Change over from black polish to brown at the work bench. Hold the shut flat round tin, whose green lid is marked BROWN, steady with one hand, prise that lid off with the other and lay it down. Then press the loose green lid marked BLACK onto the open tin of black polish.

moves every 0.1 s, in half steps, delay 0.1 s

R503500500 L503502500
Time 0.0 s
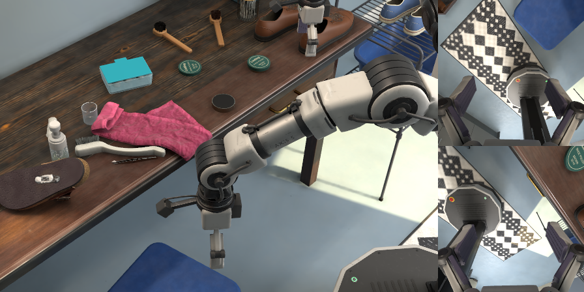C543 R564759625500600500489500599096e614664669 L504759457500600500489500599096e575670465

R497512510 L504504505503502502500
R485528528 L506508516507506507500
R471548551 L506512529511512513500
R460562570 L507514539513518519500
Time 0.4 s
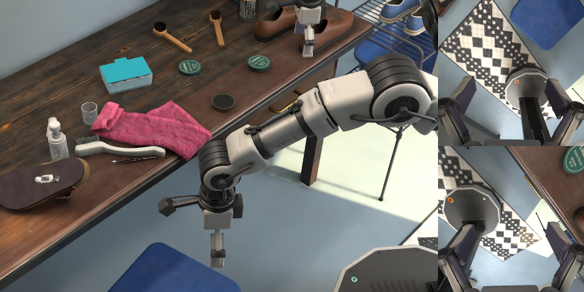C543 R561764630500600499489501599096e613671674 L505761460496600504493495600096e576668465

R456572579 L508518547518520523500
R454576582 L511522554520520524500
R453576584 L511522557521522522500
R451576583 L511522554521522522500
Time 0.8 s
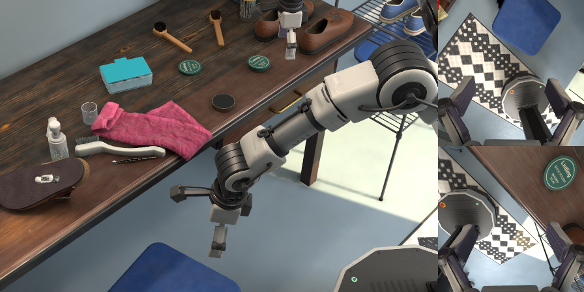C543 R551779646501600499489501599096e610685680 L506764471482597517508484598096e578664467

R452574581 L510520551521522525500
R452572579 L509516546521520525500
R457562570 L508514537519518521500
R467550557 L507512532516516516500
